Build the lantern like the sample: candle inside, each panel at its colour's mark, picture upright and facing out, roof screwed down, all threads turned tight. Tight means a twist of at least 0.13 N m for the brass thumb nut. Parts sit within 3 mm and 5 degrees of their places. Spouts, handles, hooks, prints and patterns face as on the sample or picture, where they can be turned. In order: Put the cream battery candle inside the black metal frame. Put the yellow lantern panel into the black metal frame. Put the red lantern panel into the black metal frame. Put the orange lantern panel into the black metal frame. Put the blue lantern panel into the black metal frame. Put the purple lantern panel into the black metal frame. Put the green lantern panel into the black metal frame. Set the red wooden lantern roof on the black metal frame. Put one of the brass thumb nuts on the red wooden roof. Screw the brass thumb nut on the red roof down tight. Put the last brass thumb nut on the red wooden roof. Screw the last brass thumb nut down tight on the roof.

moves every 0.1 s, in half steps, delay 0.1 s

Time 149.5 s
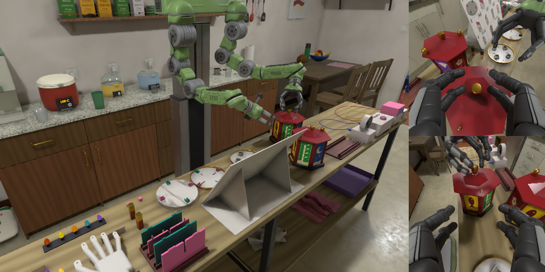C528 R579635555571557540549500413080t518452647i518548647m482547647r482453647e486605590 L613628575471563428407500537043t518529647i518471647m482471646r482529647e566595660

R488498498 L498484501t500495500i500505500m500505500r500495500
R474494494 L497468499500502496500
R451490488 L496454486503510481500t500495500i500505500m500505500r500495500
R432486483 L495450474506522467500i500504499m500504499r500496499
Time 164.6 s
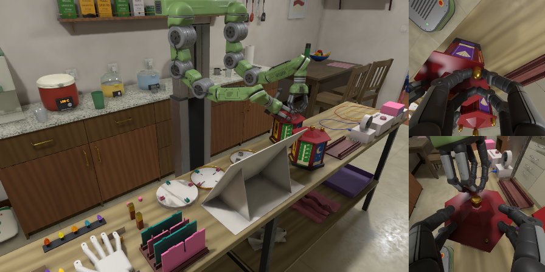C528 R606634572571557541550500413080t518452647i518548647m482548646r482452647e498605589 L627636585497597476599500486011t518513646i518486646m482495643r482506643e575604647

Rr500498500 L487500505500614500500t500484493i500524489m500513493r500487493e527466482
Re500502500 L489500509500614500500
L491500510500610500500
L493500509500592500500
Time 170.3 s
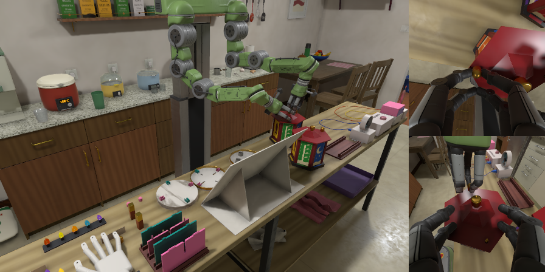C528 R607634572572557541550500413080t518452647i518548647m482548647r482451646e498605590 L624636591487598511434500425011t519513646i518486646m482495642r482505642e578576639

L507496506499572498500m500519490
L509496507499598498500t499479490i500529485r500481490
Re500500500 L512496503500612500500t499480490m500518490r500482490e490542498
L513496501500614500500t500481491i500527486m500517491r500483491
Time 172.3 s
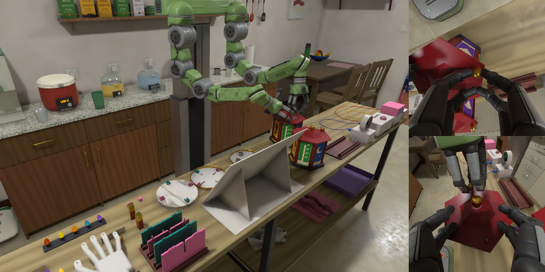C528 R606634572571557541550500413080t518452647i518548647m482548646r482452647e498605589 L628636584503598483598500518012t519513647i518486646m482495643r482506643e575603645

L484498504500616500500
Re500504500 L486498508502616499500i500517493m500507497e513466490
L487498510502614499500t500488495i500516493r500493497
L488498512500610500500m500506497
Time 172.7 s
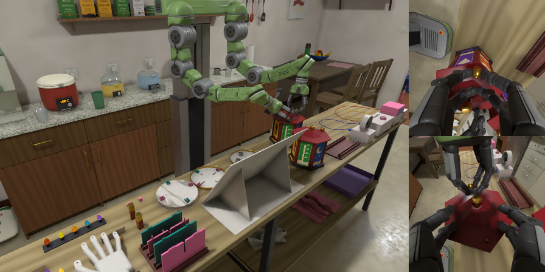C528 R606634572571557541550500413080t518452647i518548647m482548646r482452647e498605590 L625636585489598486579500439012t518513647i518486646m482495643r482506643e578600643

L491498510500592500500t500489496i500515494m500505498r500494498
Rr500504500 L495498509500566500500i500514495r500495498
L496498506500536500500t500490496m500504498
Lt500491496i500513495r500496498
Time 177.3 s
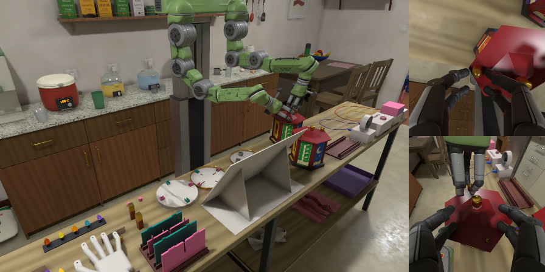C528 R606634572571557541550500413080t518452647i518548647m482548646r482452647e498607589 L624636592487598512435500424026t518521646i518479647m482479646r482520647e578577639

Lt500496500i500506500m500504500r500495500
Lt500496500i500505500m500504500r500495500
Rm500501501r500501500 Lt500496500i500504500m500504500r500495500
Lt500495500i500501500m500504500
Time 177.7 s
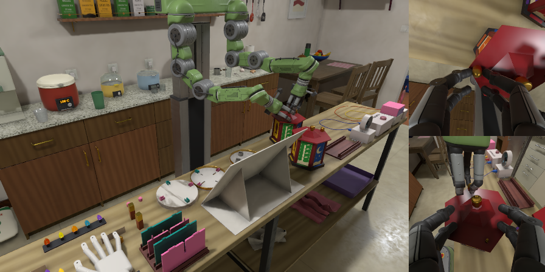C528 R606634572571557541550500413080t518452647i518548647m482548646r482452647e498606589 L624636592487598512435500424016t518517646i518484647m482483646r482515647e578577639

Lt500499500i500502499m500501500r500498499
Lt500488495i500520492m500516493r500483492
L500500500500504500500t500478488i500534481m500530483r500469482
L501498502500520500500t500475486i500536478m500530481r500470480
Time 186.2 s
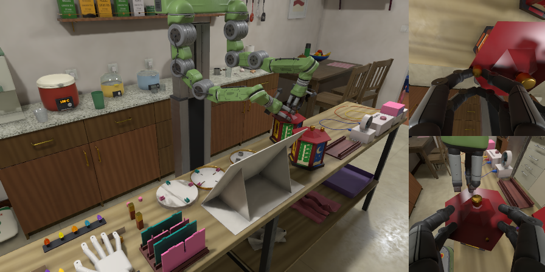C528 R606634572572557541549500413080t518452647i518548647m482549647r482452646e498606590 L625636593489598514420500440011t518513645i518487646m482495642r482505642e578578639

Re500500500 L512496503500612500500t500482491i500528485m500518490r500481490e490540498
L513498501500616500500t500479490i500532483m500521488r500478488
L512496497500616500500t500477488i500535480m500525485r500475485
L510496493500616500500t500476487i500536478m500526483r500474483
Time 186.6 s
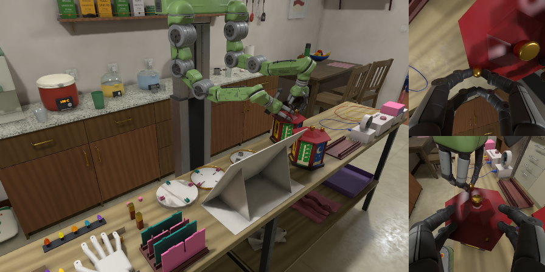C528 R607634572572557541549500413080t518452647i518548647m482549647r482452646e498606590 L628636593501598517400500504011t518513645i518487646m482495643r482505643e576584639

L509498492500616500500t500477488i500536479m500525484r500475484
Rm500498500 L507498491498616501500t500478488i500535480m500524485r500476485
L503496488498616501500t500478489i500534481m500524486r500477486
Rr500500501 L501496487500616500500t500479489i500533481m500523486
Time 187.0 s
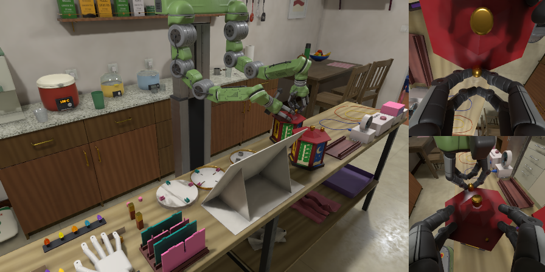C528 R606634572571557541550500413080t518452647i518548647m482548646r482452646e498606590 L631636592513599511436500577011t518513645i518486646m482495643r482505643e573593641

L498498486500616500500
L496498486500616500500i500533482m500523487r500478487
L492498486500616500500m500522487
L490498487500616500500
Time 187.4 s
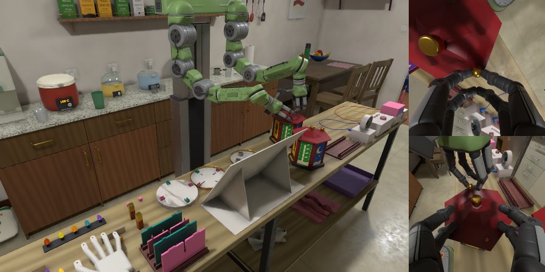C528 R606634571571557541550500413080t518452647i518548647m482548646r482451647e498606589 L632636588517599497514500599011t518513645i518486646m482495643r482505643e572599644

L489498489500616500500
L488498492500616500500
Rr500502501 L485496495500616500500
L486496497500614500500t500480490i500532483
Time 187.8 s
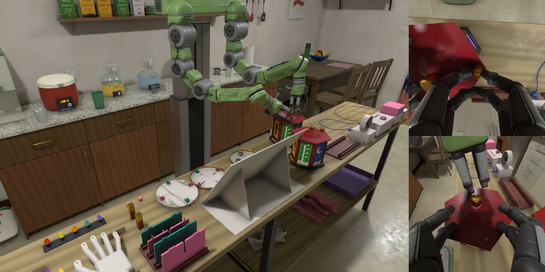C528 R606634572571557541550500413080t518452647i518548647m482547646r482451647e498606589 L630636585508598484588500547011t518513645i518487646m482495643r482505643e574602645

Rm500500501r500502500 L485498500500614500500
Rr500503500 L486498504500616500500
L488498507500616500500
L489498509502616499500i500531483m500521488r500479488e517476489
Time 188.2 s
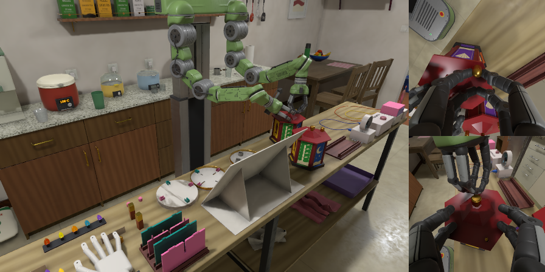C528 R606634572571557541550500413080t518452647i518548647m482548647r482452647e498606590 L626636585494598483594500467011t518513645i518486646m482495643r482505643e577601644

L490498513501616497500
L493498514499612498500
Rr500502500 L497498512500592500500
Rm500500499 L498496510500568500500
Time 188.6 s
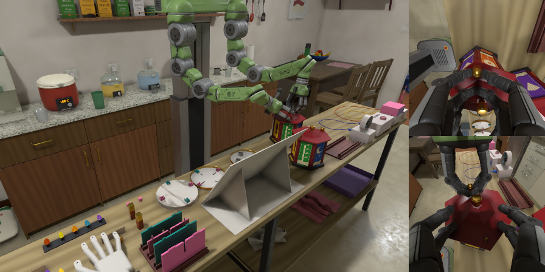C528 R606634572572557541550500413080t518452647i518548647m482548647r482452647e498605590 L623636587484598492541500409011t518513645i518486646m482495643r482505643e579597641

L500496504500538500500
hold
Lt501483492i500529485m500518490r500482490
Rr500501500 Lt501480490i500531483m500521488r500479488
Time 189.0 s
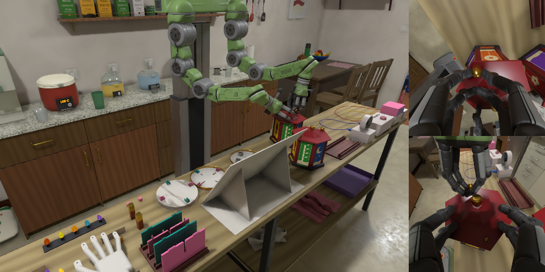C528 R607634572572557541550500413080t518452647i518548647m482548646r482452647e498605590 L623636588482598496519500402011t518513645i518486646m482495643r482505643e580595641

Lt500485493i500524488m500516491r500484491
Lt500495498i500509497m500506498r500494498
L499498503499496498500t499500500i500499500m500499500r500501500
Rm500500501e500504500 L498498501499492498500t500501500i500499500m500499500r500501500e499494503
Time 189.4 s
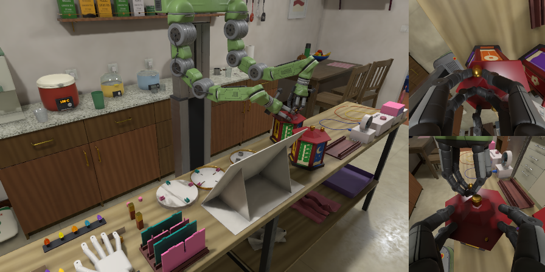C528 R607634572572557541550500413080t518452647i518548647m482548646r482452647e498605590 L623636588482598496519500402012t518514646i518486646m482494643r482505643e580595641

Rr500501500 L500498500502484499500t500501500i500498500m500499500r500501500e501492502
L501500497502464499500t500501500i500498500m500498500r500502500
L502500495500442500500t500504499i500495499m500493500r500507500
L503500492500418500500t501506500i500495500m500490502r500510502
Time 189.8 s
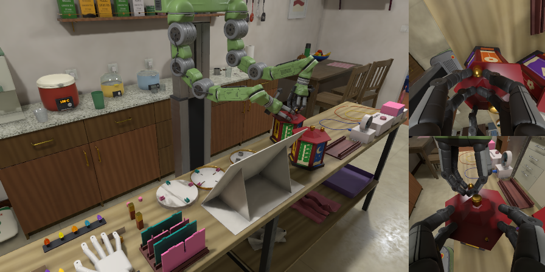C528 R607634572572557541550500413080t518452647i518548647m482548647r482452646e498605590 L624636588484598495532500405017t518517646i518484647m482492644r482508644e579594641

L507498491500400500500m500490502r500510502
L509500492500392500500t500501500m500493502r500507502
L512498493500390500500t500499500m500496501r500505501
L511498495500390500500r500503501
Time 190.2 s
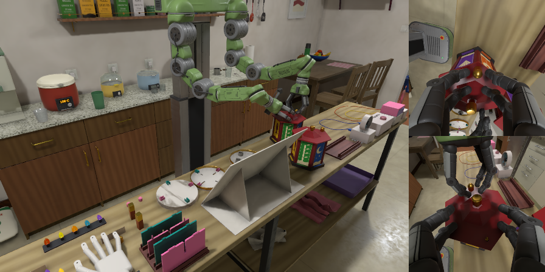C528 R607634572572557541550500413080t518452647i518548647m482548647r482453646e498605590 L626636586491599486584500447027t518522646i518479647m482482645r482518646e577596644

L510498498500390500500m500498501
Rr500500501 L512500502500390500500
L512500503500390500500
L511500506499390498500
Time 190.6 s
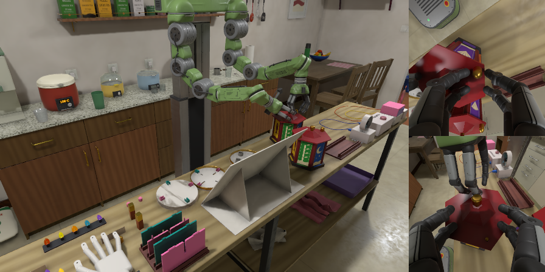C528 R607634572572557541550500413080t518452647i518548647m482548647r482453646e498605590 L629636585504599483597500524026t518521646i518479647m482479647r482521646e573596646

Rr500499500 L508498509499390498500
L507498512500390500500
L505498513500390500500
Rm500500499 L501500513500390500500
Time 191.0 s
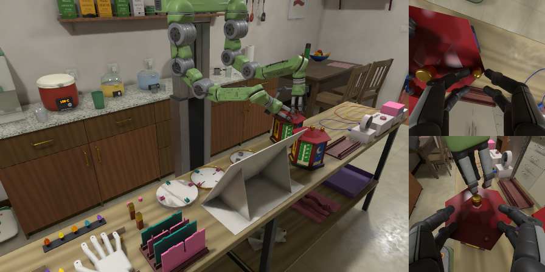C528 R606634572572557541550500413080t518452647i518548647m482548647r482453647e498605589 L632636587515598491550500586026t518521646i518479647m482479647r482521646e571594646

L499500513500388500500
L497498514500388500500
L495498513500390500500
L490498513500390500500
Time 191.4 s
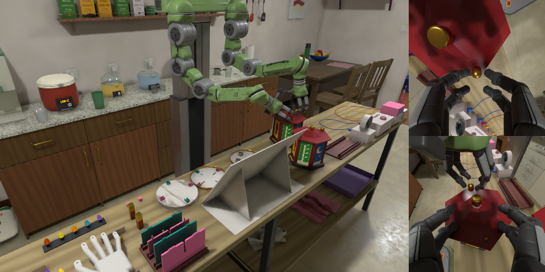C528 R607634572571557541550500413080t518452647i518548647m482548646r482452646e498605589 L632636591516599507463500593026t518521646i518479647m482479647r482521646e572586643

L488500512500390500500
Rm500500501 L487498510500388500500
L488498507500388500500
Rr500499500 L486498504500388500500e519474488
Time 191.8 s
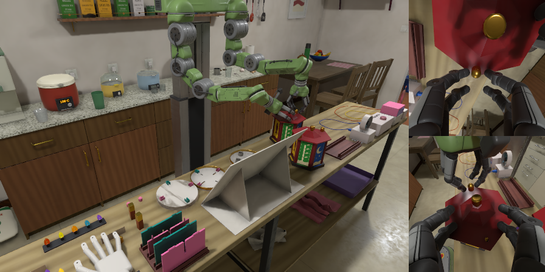C528 R607634572571557541550500413080t518452647i518548647m482548646r482452646e498605589 L630636593508598515412500547026t518521646i518479647m482479647r482521646e574580641

L483500501500390500500e516490491
L484500498500390500500e516496496
L488498497500394500500e514496498
L490500496500410500500e509496501
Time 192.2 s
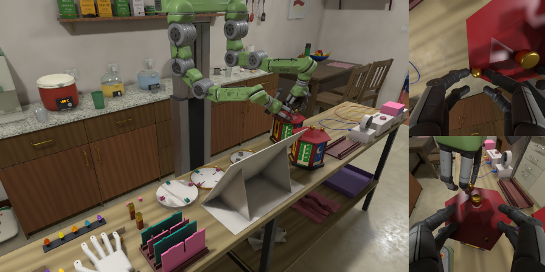C528 R606634572572557541550500413080t518452647i518548647m482548647r482452646e498605590 L626636593493598516408500460026t518521646i518479647m482479647r482521646e578576639

L492498497500432500500e505500502
L495498498500460500500
Rr500499501 L496500500500480500500
L497498499
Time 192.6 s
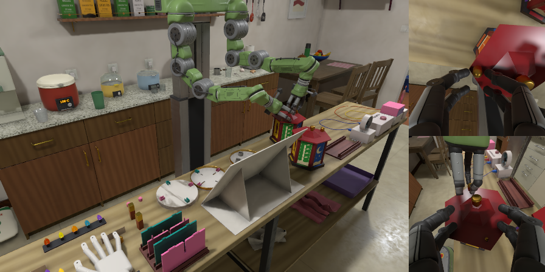C528 R606634572572557541550500413080t518452647i518548647m482548647r482452646e498606590 L625636592487598512433500426026t518521646i518479647m482479647r482521646e579576639

hold
Rm500501501
Rm500501500
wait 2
Lt500496500i500505500m500505500r500495500
hold
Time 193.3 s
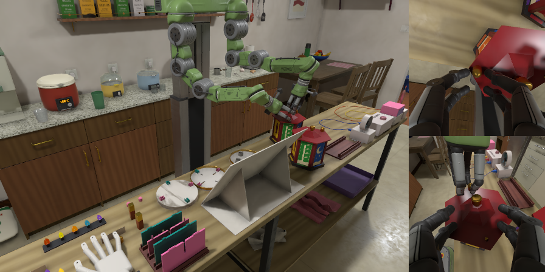C528 R606634572571557541550500413080t518452647i518548647m482548647r482452647e498605590 L625636592487598511434500425026t518521646i518479647m482479647r482521646e579576639

Lt500496500i500505500m500505500r500495500
Rm500502500r500499500 Lt500496500i500505500m500505500r500495500
Lt500496500i500504500m500505500r500496500
Lt500496498i500508497m500508497r500493497
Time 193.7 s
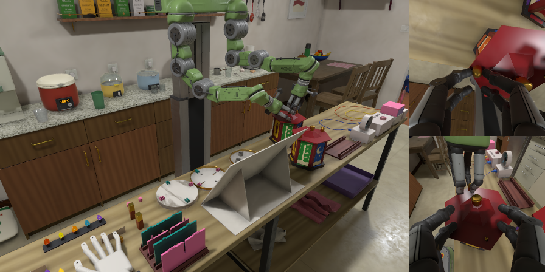C528 R606634572571557541550500413080t518452647i518548647m482548647r482452647e498605590 L625636592487598511434500425016t518516646i518484647m482485647r482514647e579576639

Lt500483492i500526487m500524487r500476488
Rr500498499 Lt500473485i500539475m500535476r500465477
L500498500499510498500t500473485i500538475m500529480
L503498501499528498500t500473485i500538476m500529481r500471481
